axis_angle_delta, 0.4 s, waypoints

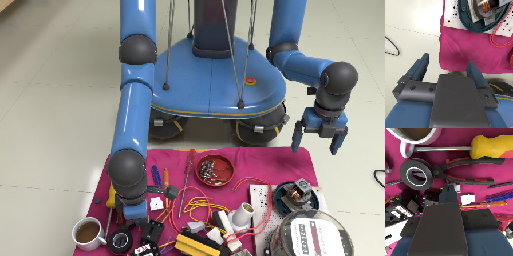R 649 -153 20, 0 0 -100, -97 -25 0, 4. L 437 300 100, 9 2 -100, 0 -100 -2, 94. Camera 989 13 732, -69 -6 -72, -9 100 0

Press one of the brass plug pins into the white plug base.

right position: -0.1 0.0 0.6; rotation: 0.84 -0.39 0.39 0.1; gripper: 0.0
left position: 0.0 0.0 0.0
